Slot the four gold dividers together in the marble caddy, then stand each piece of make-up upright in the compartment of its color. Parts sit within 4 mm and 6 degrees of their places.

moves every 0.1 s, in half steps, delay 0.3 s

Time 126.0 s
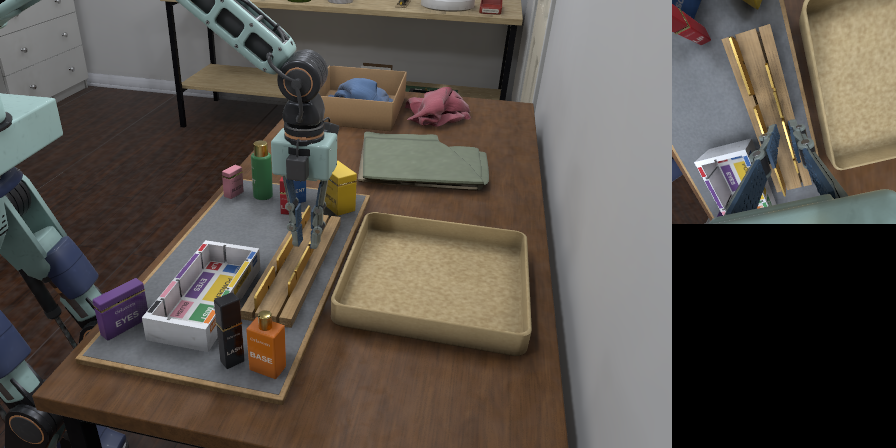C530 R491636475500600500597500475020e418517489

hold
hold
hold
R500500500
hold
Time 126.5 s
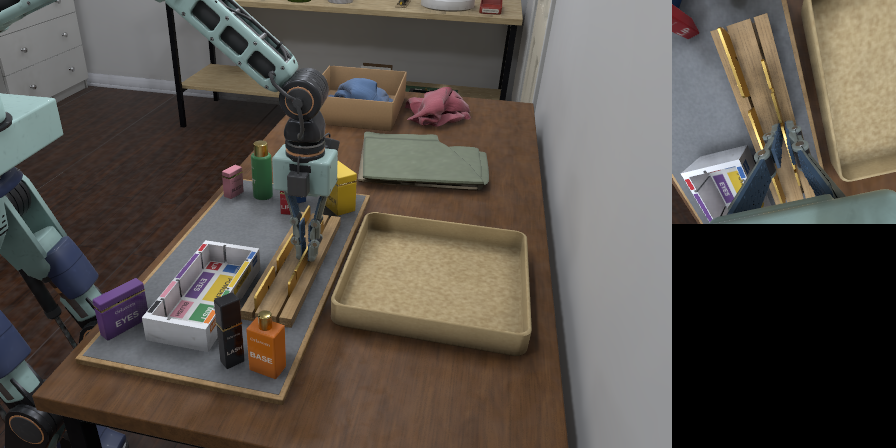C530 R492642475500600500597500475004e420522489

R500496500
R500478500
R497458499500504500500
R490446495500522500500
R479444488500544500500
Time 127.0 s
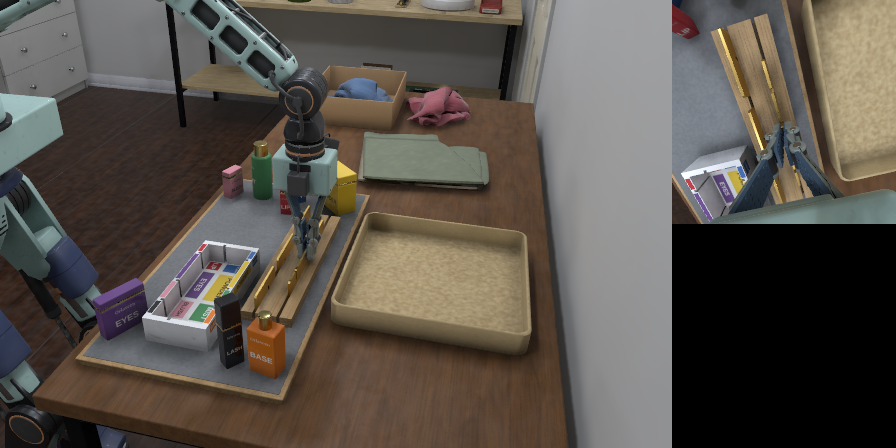C530 R491641475500600500597500475003e420521489

R469456484501564502500
R460468478501580502500e480464522
R458480477501586502500
R458484477500588500500
R458488477500586500500
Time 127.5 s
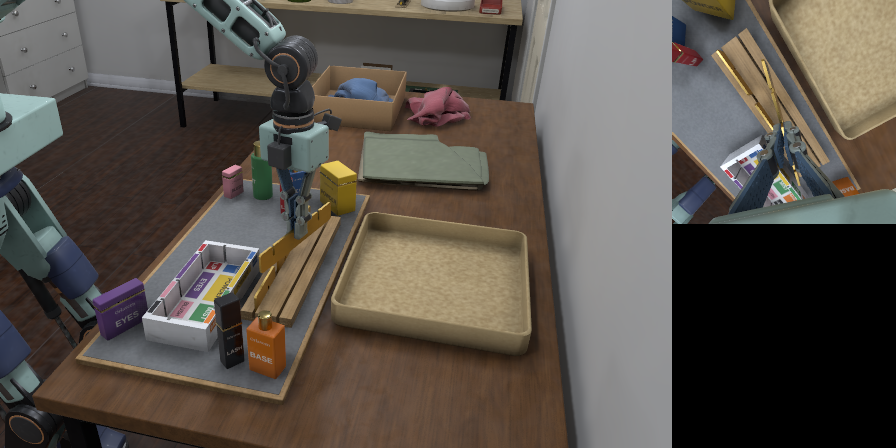C530 R486628472500600500581500441003e415512491

R458492479501586502500
R460494476501586502500
R460496476501586502500
R460496476501586502500
R458496479501586502500
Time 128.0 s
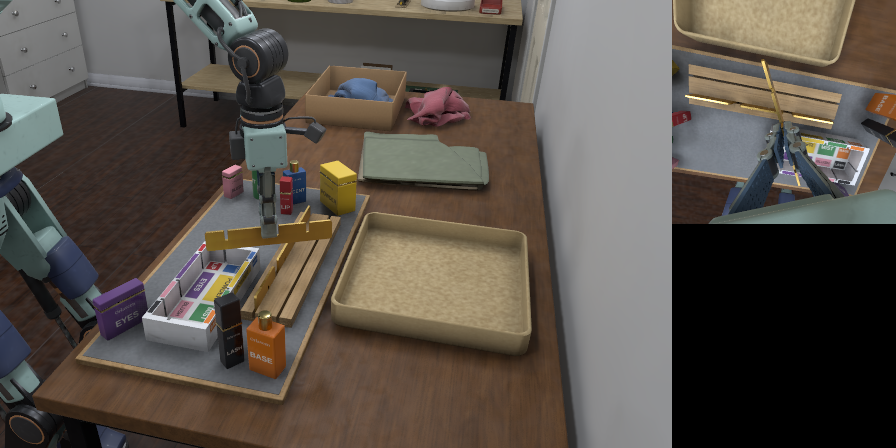C530 R475625466500600500511500401003e410504496

R458498479499586503500e495490523
R458500477498586501500e495492523
R458502477500588500500e496494518
R460502476500586500500e497498516
R460504476501586502500e501500515
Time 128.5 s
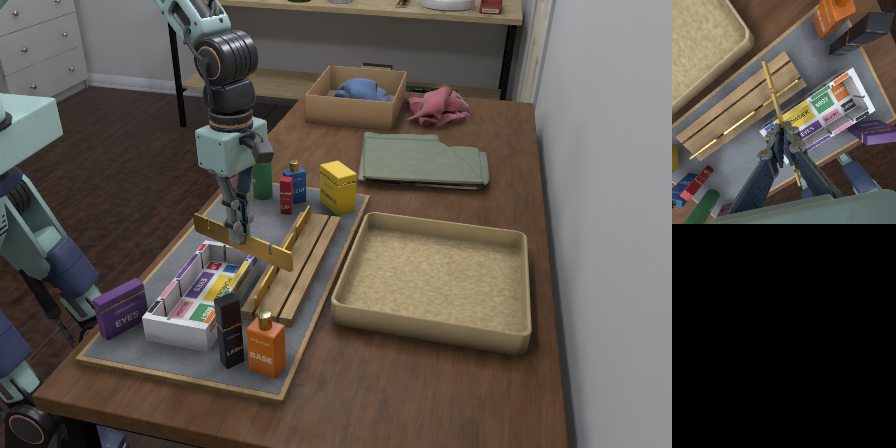C530 R464624460500600500435500424003e407500500

R458508479501586502500
R463512479500576500500
R468516482498568501500
R476518487499548503500
R487520492500528500500
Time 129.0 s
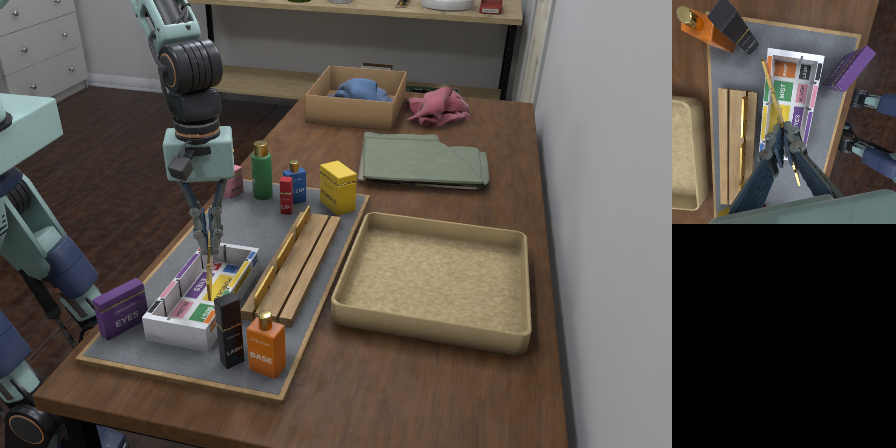C530 R453625453500600500400500494003e407500504

R492514496500512500500
R497504499500504500500
hold
hold
hold
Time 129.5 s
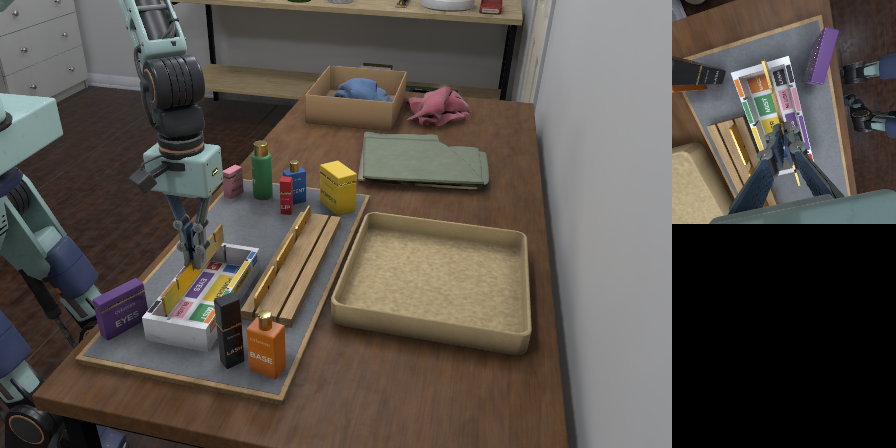C530 R448629451500600500403500526003e409502504

R503502503
R506506504
R503508503
R500510500
R499512498
R500512500
R500510500
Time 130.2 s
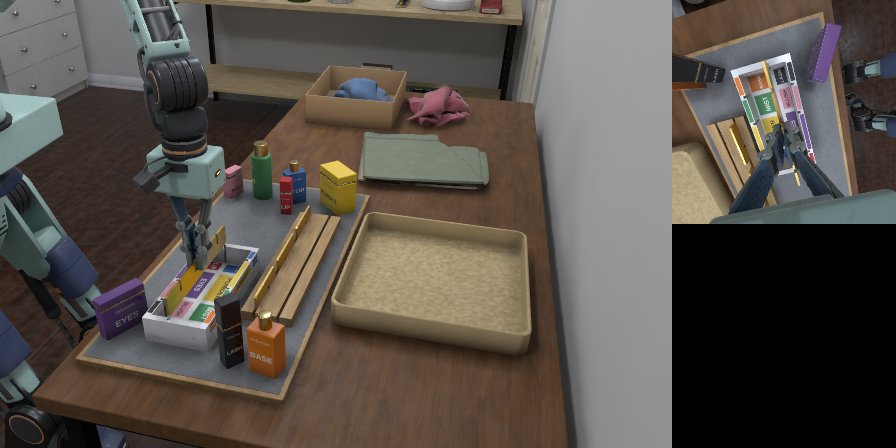C530 R449630451500600500403500526003e410502505

R500510500
R500512500
R500512500
R500510500
R500510500
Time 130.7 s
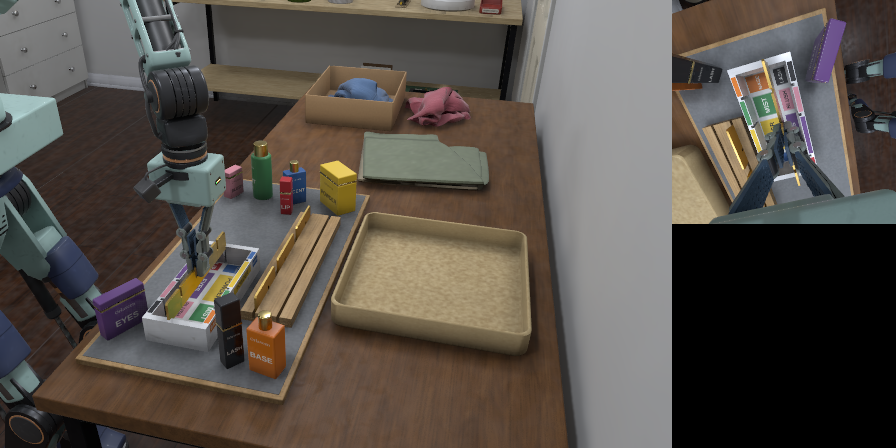C530 R449634451500600500403500526003e411504504

R501510502
R500512500
R500512500
R500510500
R500510500
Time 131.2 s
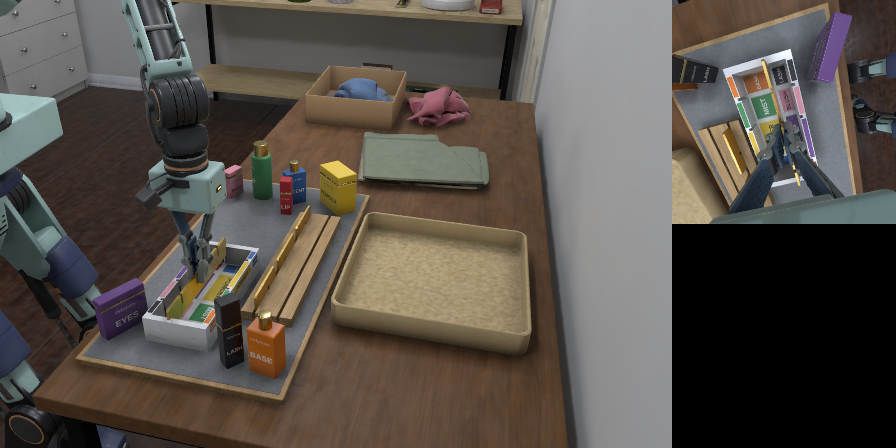C530 R449637451500600500403500526003e412506503

R500510500
R500510500
R500508500
hold
R500500500
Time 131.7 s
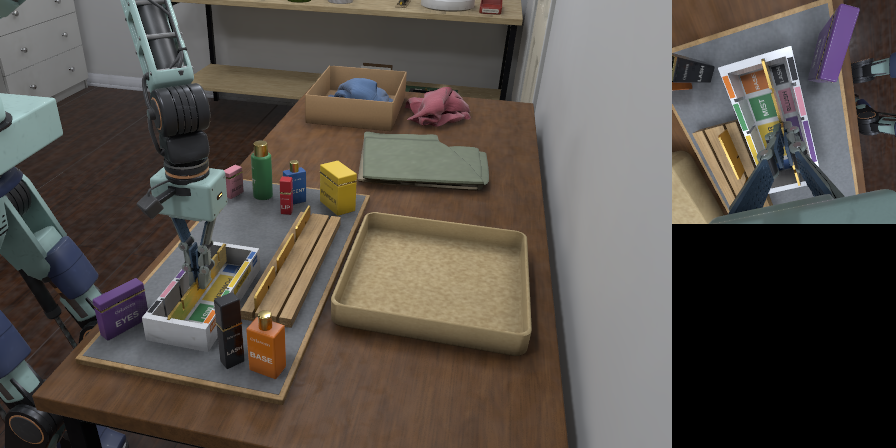C530 R449640451500600500403500525003e413507502

hold
hold
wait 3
R500500500502500499510
R500500500502500499508
hold
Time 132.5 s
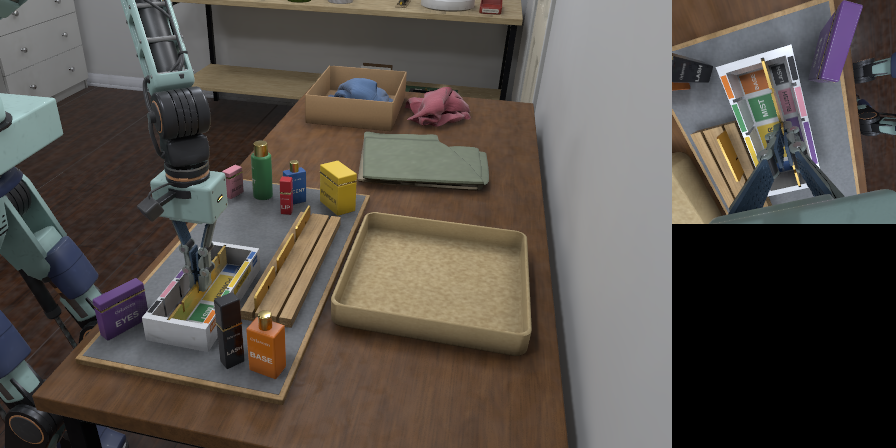C530 R449641451500600500403500526003e414508502

hold
R500498500
R500488500
R502474499
R515454499
R533440497
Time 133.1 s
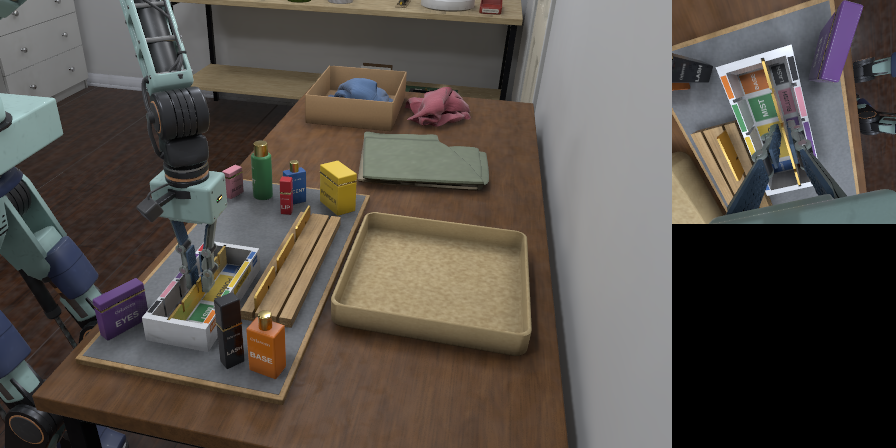C530 R449640451500600500403500526014e414508501

R566444494
R595460492500500500506
R599484492
R585502493
R556516497499500498500
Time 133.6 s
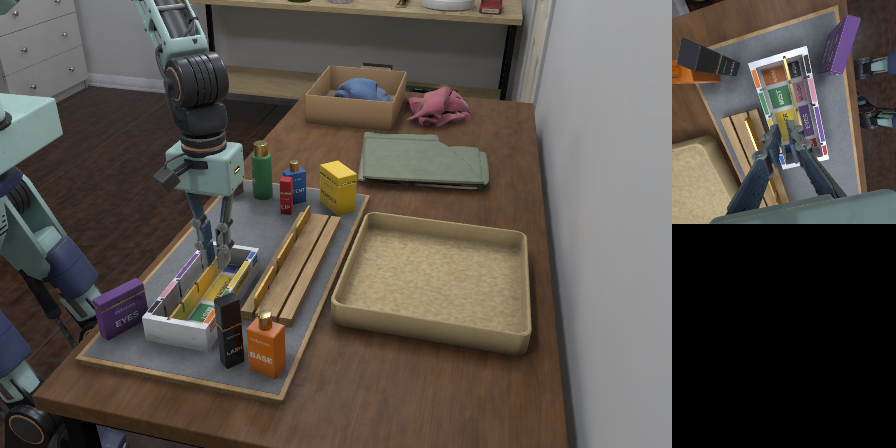C530 R459627450500600500403500526014e412505504

R529522498
R508516499
R502506499
hold
hold
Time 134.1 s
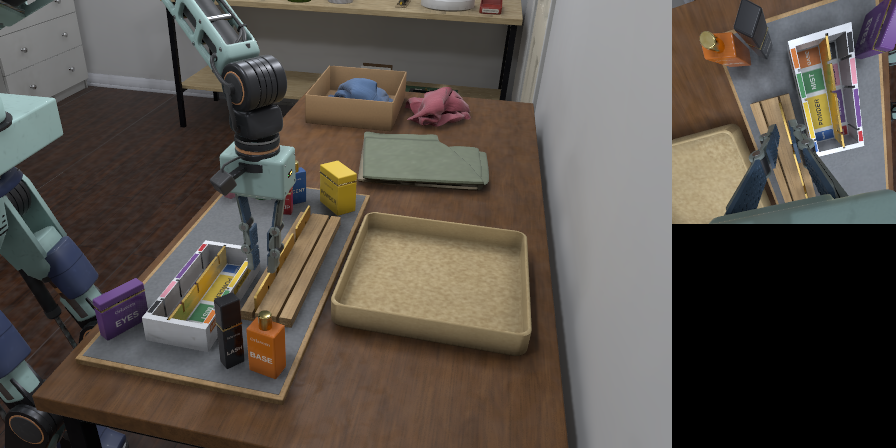C530 R476629449500600500403500526020e419516501

R496520499
R493542498
R496550499
R500542500
R500530500
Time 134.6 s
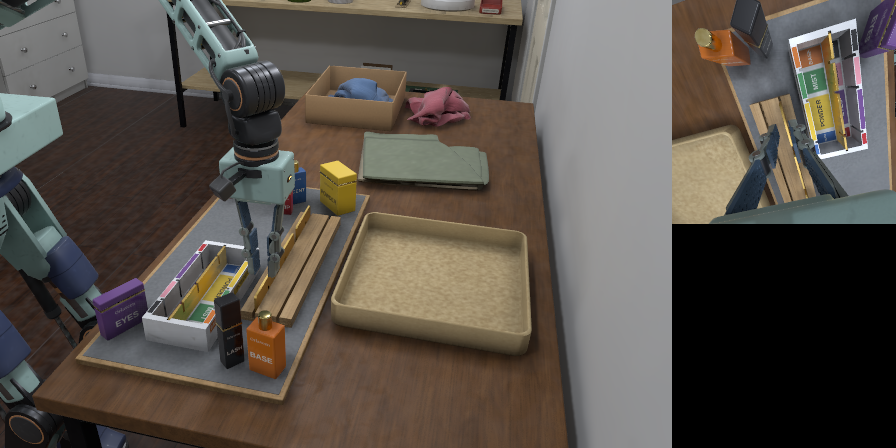C530 R475632449500600500403500525020e419517501

R499520498499500498480
hold
R498502501500500500500
hold
hold
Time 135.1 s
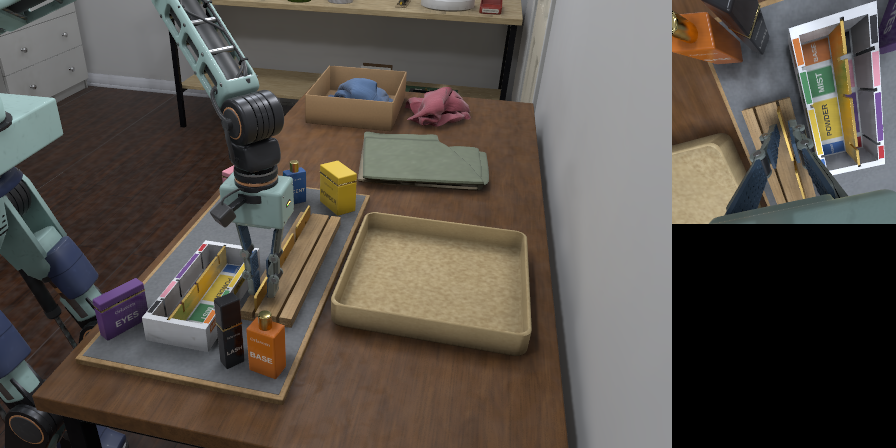C530 R475641449501600500403501525014e422522499

hold
R500496500
R500480500
R499460503500496500500e491480512
R494446508500482500500
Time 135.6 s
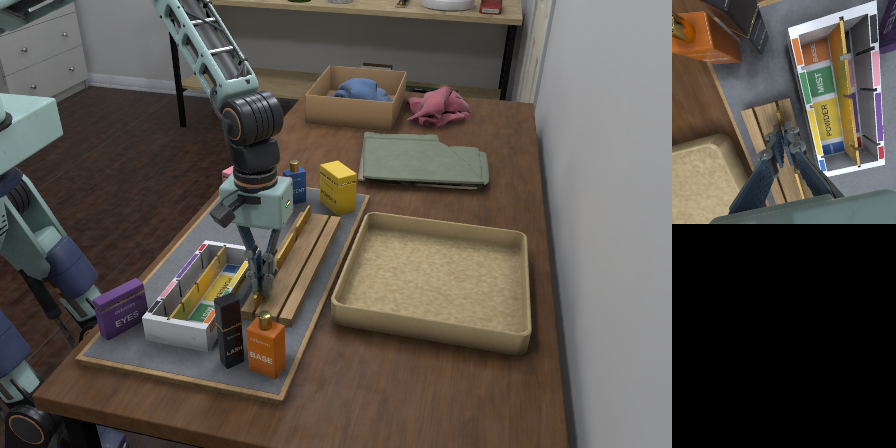C530 R475641449501600500403501525003e422522499

R488446513500464500500
R480458522500446500500
R474468528501430502500
R473476531501424502500
R473484531500424500500
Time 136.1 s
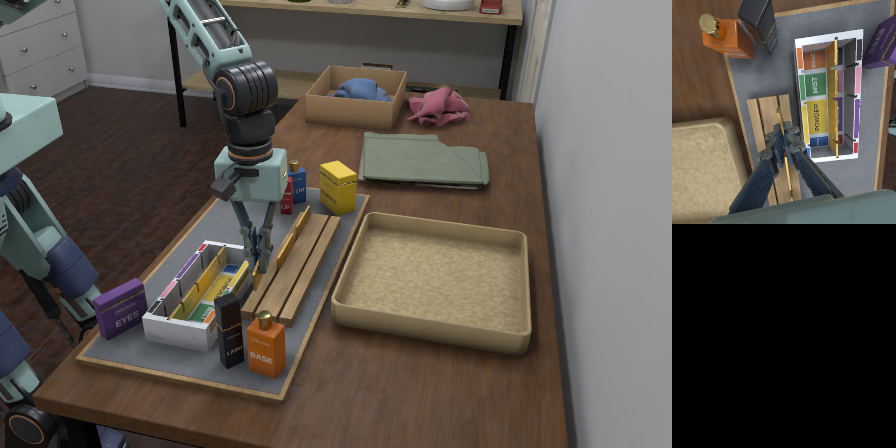C530 R473630451501600500400501507003e418515502

R471488532500422500500
R471490532500422500500
R473494531501422502500
R472498529501426502500
R478506527500434500500
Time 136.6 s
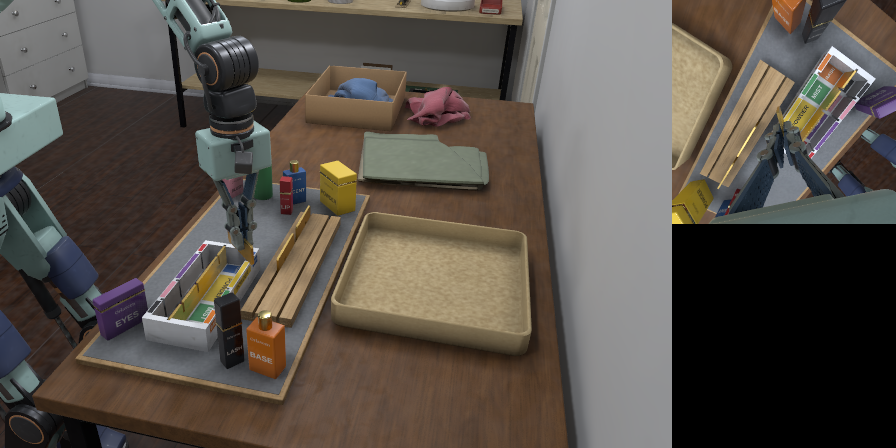C530 R465625460501600500420501440003e410502501

R481512524500444500500e489490500
R488518513500464500500
R493522509500480500500
R497514503
hold
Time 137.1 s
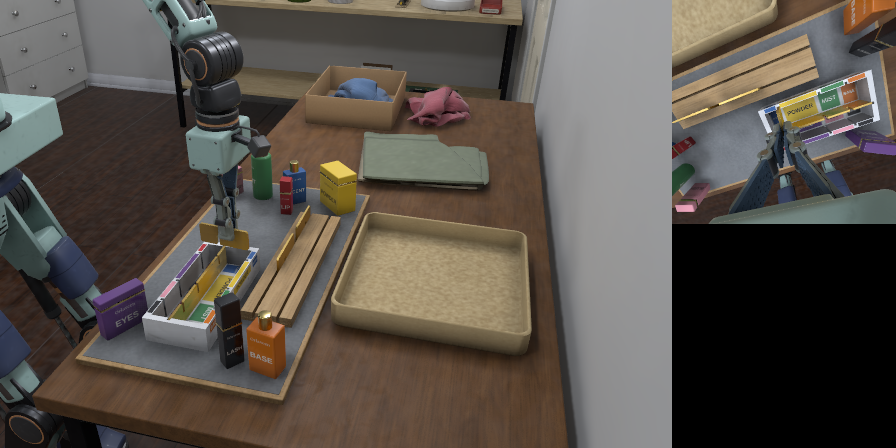C530 R459626467500600501469501405003e404496500

R500500500
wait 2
R497504499
R496508499
R496512499
R498512501
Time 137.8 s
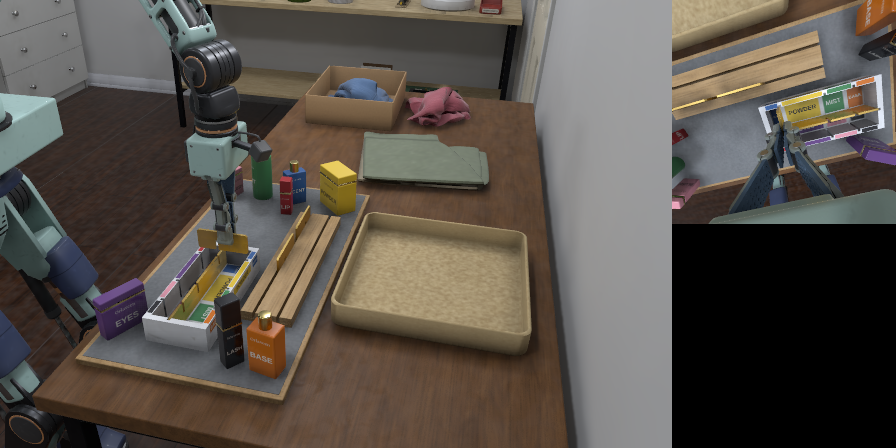C530 R458629467500600501474501403003e404497499

R500512500
R500510500
R500510500
R500510500
R500512500
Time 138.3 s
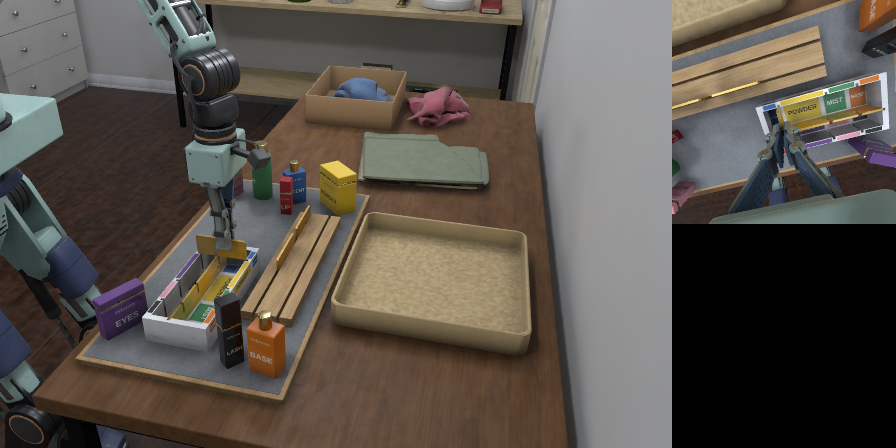C530 R458632467500600501474501403003e405498499

R500512500
R500512500
R500512500
R500510500
R500510500
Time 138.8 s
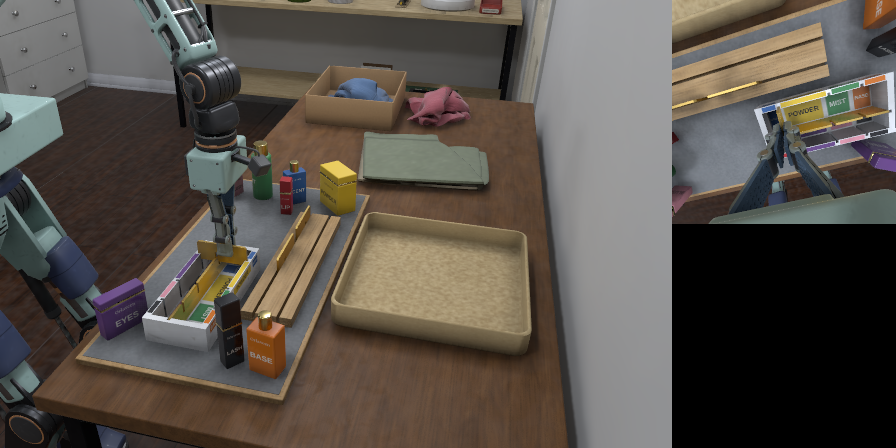C530 R458635467500600500474500403003e407500498

R500512500
R500512500
R500512500
R500510500
R500510500
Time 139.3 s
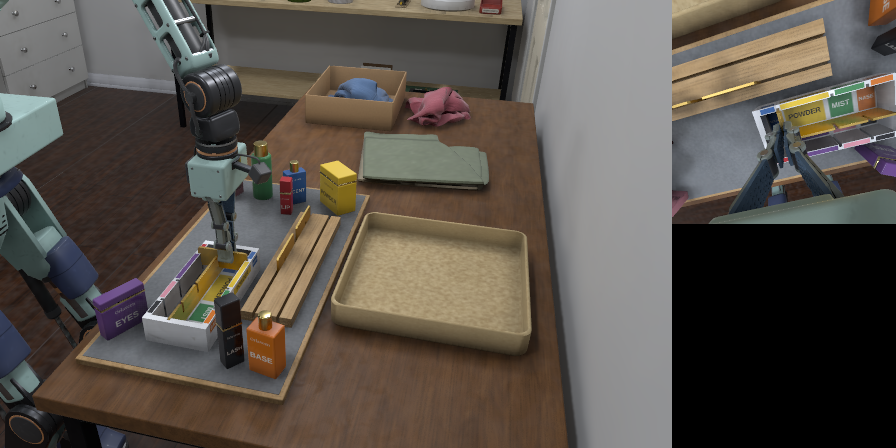C530 R458638467500600500474500403003e408502498

R500510500
R500508500
hold
hold
R500502500500498500510
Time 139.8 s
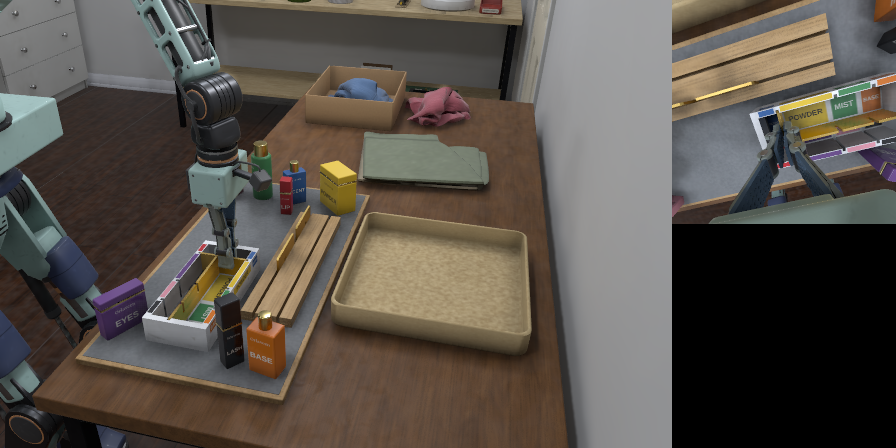C530 R458641467500600501474501403003e410503497

R500502500500498500508
hold
hold
R500496500
R500484500
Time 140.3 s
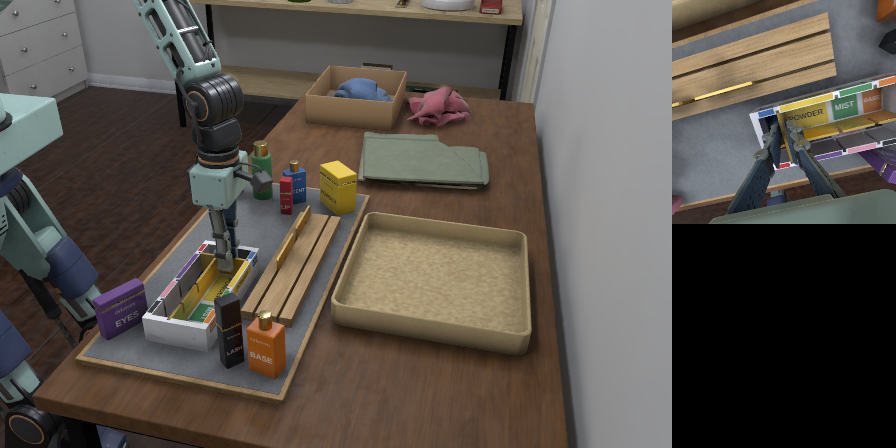C530 R458641467500600501475501403014e410504497

R501470504500504500500
R511452513500516500500
R522444526500534500500
R536456542500556500500
R549472555498572501506
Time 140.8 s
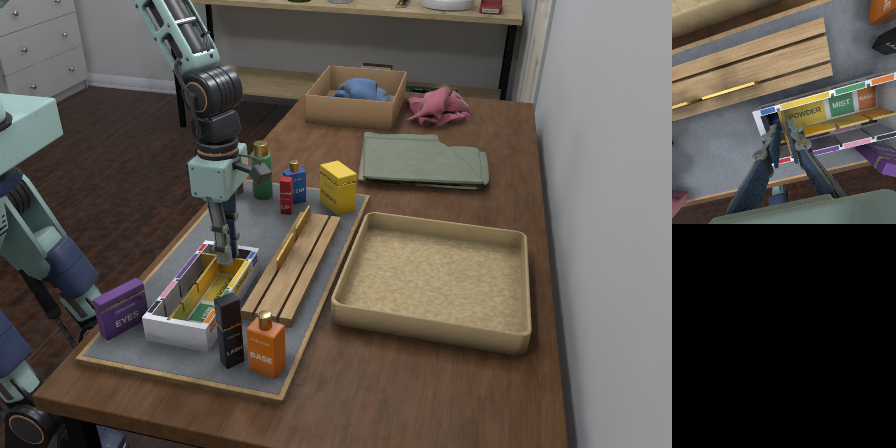C530 R458637468500600501472501404014e409502498

R554486562499576503500
R554490562500578500500
R553492560500580500500
R556492561500582500500e519538561
R554498562500580500500e518540557
